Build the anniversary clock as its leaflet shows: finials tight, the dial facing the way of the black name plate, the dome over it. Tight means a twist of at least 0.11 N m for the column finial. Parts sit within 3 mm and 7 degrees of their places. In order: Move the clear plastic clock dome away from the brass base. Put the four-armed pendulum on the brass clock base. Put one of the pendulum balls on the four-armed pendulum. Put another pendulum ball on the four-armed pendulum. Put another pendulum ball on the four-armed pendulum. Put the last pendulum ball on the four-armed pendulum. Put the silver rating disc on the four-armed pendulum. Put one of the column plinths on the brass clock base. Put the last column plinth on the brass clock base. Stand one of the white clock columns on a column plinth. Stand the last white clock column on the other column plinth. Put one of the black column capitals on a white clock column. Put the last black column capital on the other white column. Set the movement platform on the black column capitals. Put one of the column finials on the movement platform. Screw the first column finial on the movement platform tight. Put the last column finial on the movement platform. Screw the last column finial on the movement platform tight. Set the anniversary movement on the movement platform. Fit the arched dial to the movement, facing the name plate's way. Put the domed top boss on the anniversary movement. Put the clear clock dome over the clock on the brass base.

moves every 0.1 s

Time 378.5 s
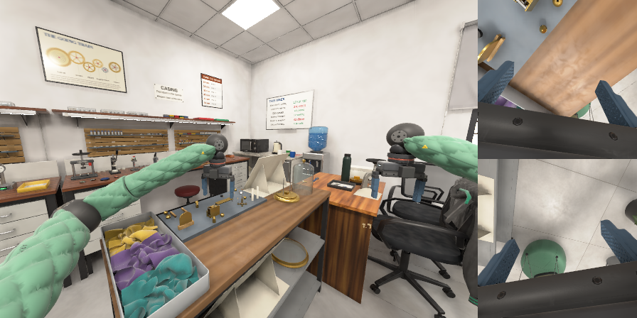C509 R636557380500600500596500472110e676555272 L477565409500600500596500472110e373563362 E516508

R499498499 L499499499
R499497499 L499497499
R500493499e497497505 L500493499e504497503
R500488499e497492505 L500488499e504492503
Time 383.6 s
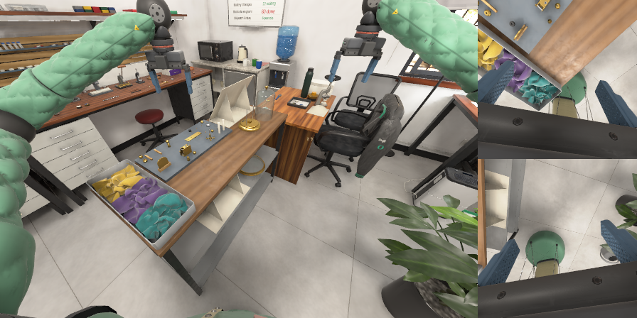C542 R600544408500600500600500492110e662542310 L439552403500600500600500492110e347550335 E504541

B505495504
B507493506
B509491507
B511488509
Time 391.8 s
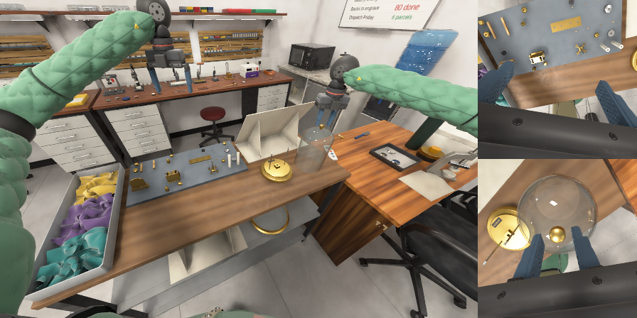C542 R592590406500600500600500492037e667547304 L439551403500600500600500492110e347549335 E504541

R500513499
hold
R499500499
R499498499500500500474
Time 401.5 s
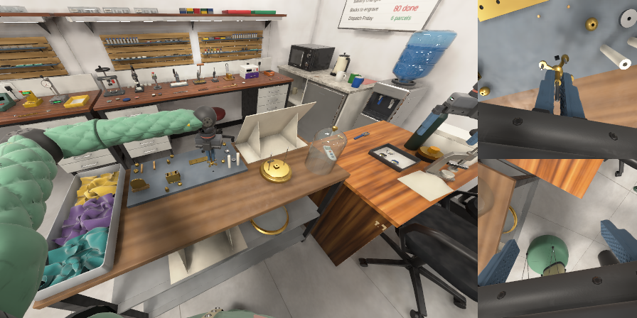C541 R663572354500600501588500453110e692549235 L466625392500600501599500490009e351568339 E504541

L498493499
hold
L499498499
L500497499
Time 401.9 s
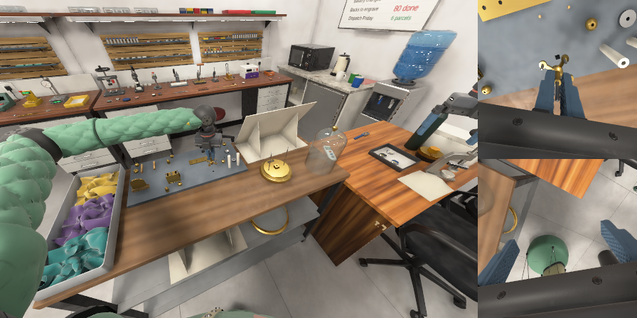C541 R663572354500600501588500453110e692549235 L466624392500600501599500490009e351568339 E504541

L505488499
L511477499
L525469500
L538467501
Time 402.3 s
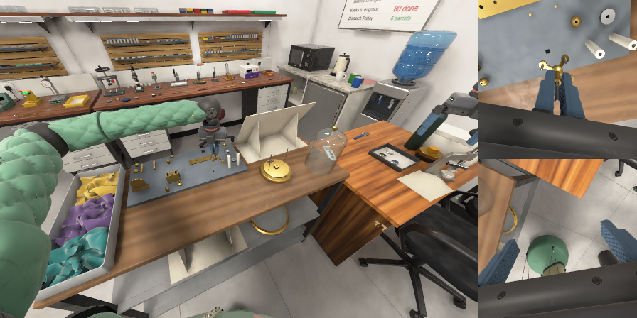C541 R663572354500600501588500453110e693549235 L471617392500600501599500490009e355565342 E504541

L548468502
L549472502500499499500
L551474501e546489528
L551475501
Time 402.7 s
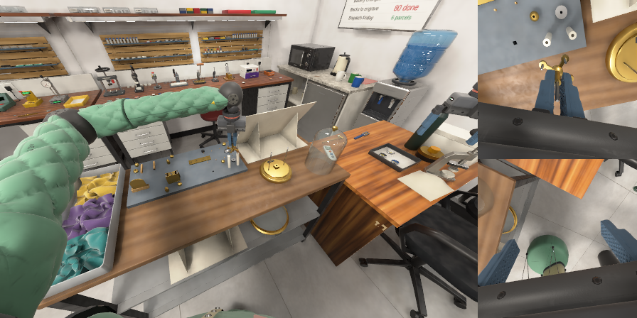C541 R663572354500600501588500453110e692549235 L494604393500600500600500490009e371560353 E504541

L551475501
L551475501
L551476501
L553478501
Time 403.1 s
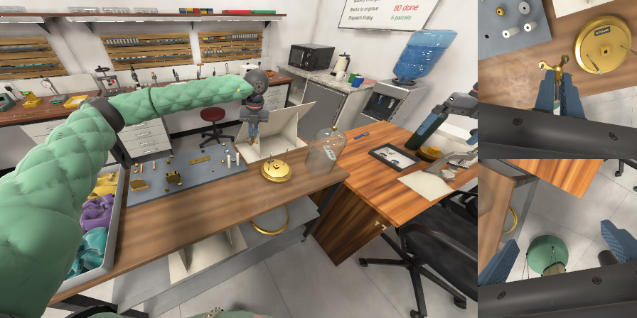C541 R663572354500600501588500453110e692549235 L514595394500600500600500490009e391555362 E504541

L554483501501499500500
L554491501
L551505501
L544521501
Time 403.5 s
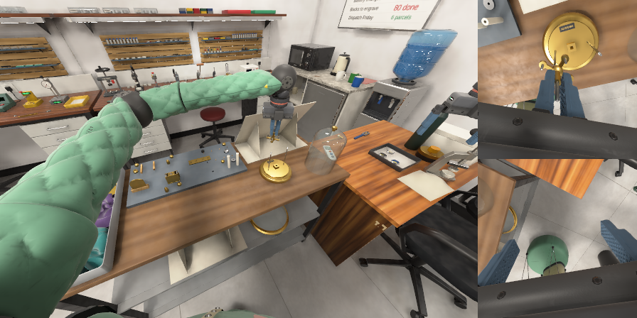C541 R662572354500600501588500453110e691549235 L538594394500600501600500491009e413553368 E504541

L530538501
L514548501501499499500
L502553500
L499552499500500499500
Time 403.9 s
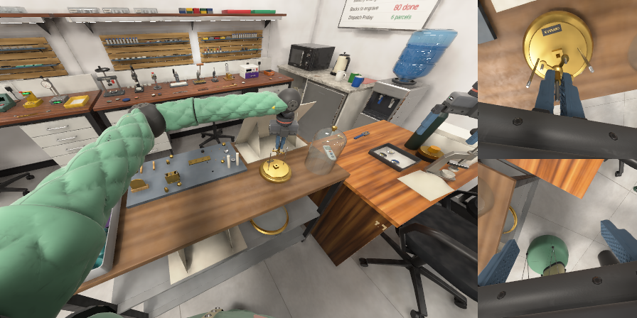C542 R662572354500600501588500453110e691549235 L545614395500600501600500492009e420562369 E504541

L498539499
L499524499
L500511498
hold
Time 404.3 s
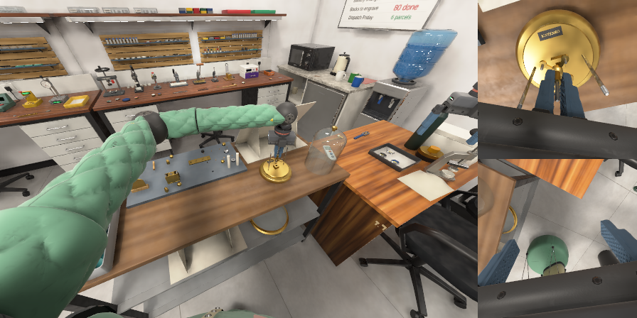C542 R662572354500600501588500453110e692549235 L545624395500600501600500492009e420569368 E504541

L499498499
hold
hold
hold
hold
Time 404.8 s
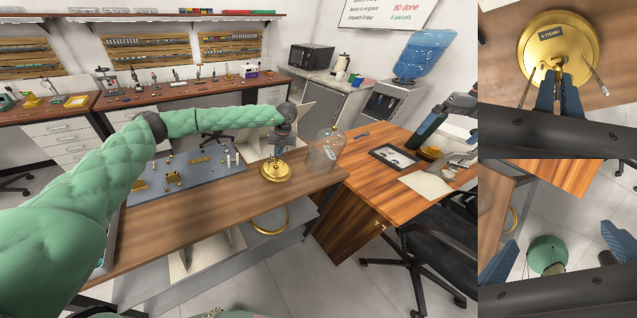C542 R662572354500600501588500453110e692549235 L545624395501600501600500492009e420569368 E504541

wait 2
L500502498
L501507497
L501509497
L500508498
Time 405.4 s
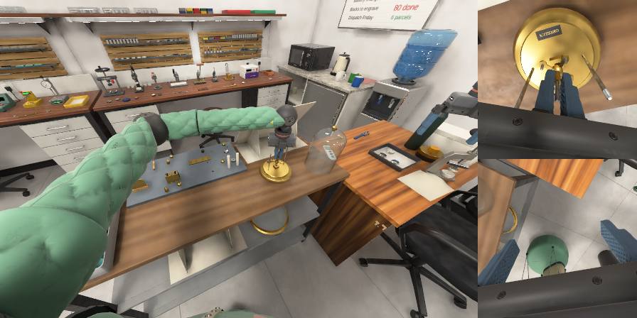C541 R662572354500600501588500453110e692549235 L545627394501600501600499492009e421570368 E504541

L500506498
L499504499
L499503499
L499504499500501500500
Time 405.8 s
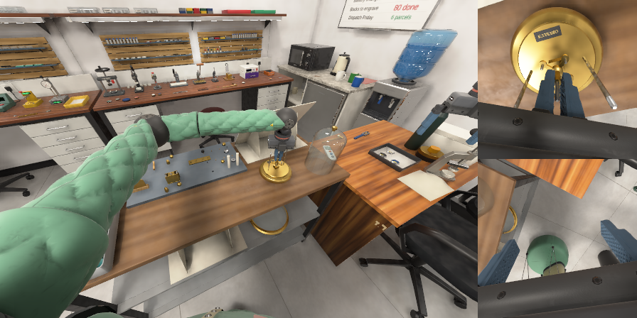C542 R662572354500600501588500453110e691549235 L546629394501600501600500492009e421572368 E504541

L499505499
L499505499
L499503499
hold
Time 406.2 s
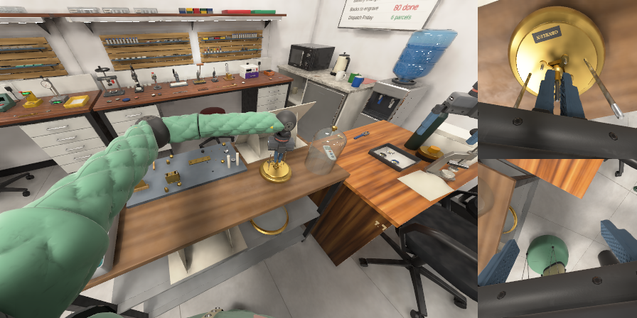C541 R662572354500600501588500453110e691549235 L546632394500600501600500491009e421573368 E504541

hold
L499499499500500500514
L499499499500500500511
hold
hold
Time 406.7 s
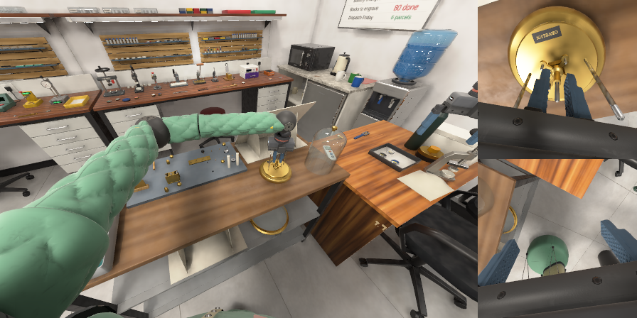C541 R662572354500600501588500453110e692549235 L546632394500600501600500491020e421573368 E504541

L499497499
L499489499
L499479499
L499468499
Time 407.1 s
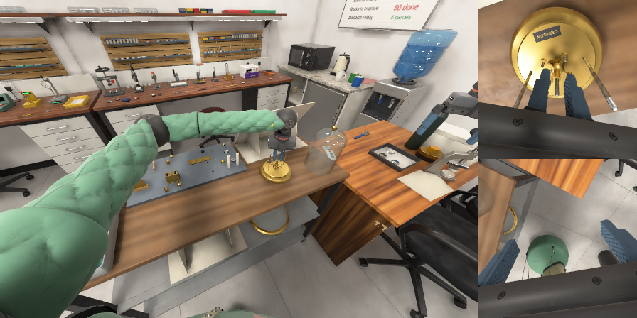C542 R662572354500600501588500453110e692549235 L546629394500600501600500491020e421571368 E504541

L499460499500500500516
L499452499
L497448499
L487449501500501499500
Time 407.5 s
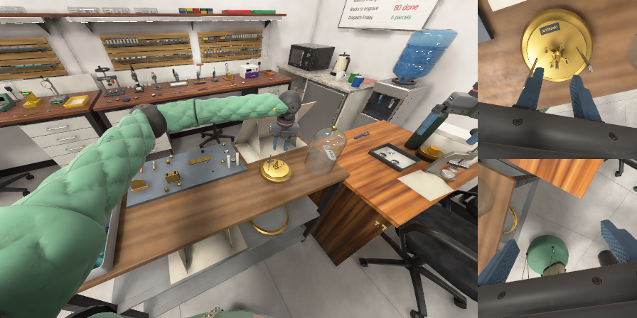C541 R662572354500600501588500453110e691549235 L545610394500600501600500491036e421562369 E504541

L475454504500503497500
L461468507500504496500
L452477510500504496500
L447488511499504497500
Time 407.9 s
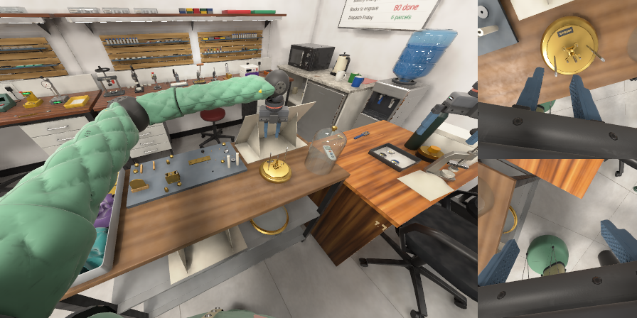C541 R662572354500600501588500453110e691549235 L531596397505600501599495486036e406556367 E504541

L447493511499504497500
L447497511499504497500
L448498511499504496500
L446499511499505496500
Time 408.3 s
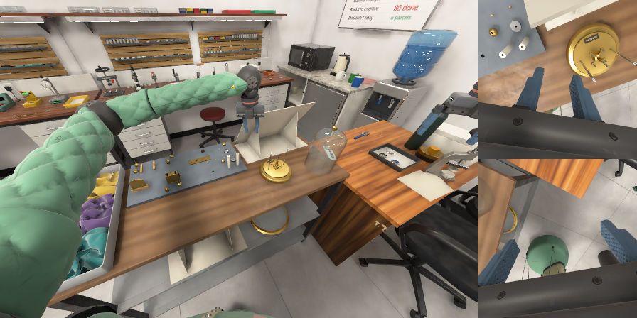C541 R662572354500600501588500453110e692549235 L510595403510599499598490480036e386558360 E504541

L445500510499505497500
L447502510499505497500
L448506511499504496500
L449513510498505496500e469511481
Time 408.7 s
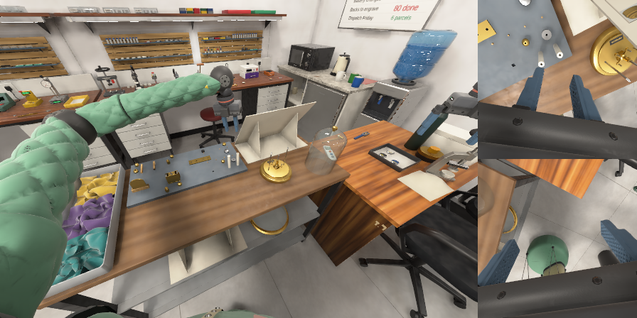C541 R663572354500600501588500453110e692549235 L489596408516599497595484474036e369562352 E504541

L452520509498505496500e472514481
L462530507499505496500e479518484
L473541503499505496500e487523488
L488548499499504497500e495525493
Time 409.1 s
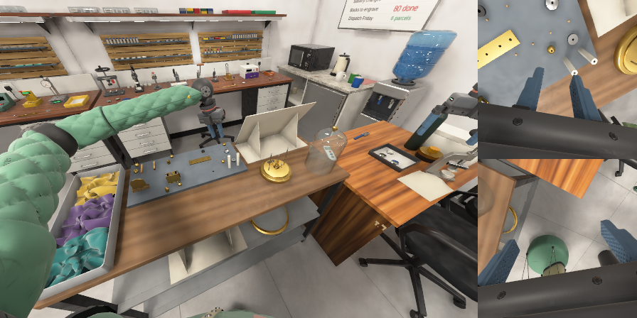C541 R663572354500600501588500453110e693550235 L474606411520598494592479468036e357568343 E504541

L500551497499503498500e503526498
L508551496e509525502
L510546496
L507535495
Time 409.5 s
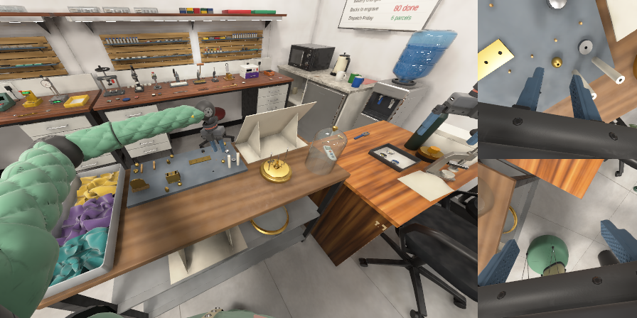C541 R663572354500600501588500453110e692549235 L475630410522597491591476465036e358578342 E504541

L504521496
L502509498
hold
hold
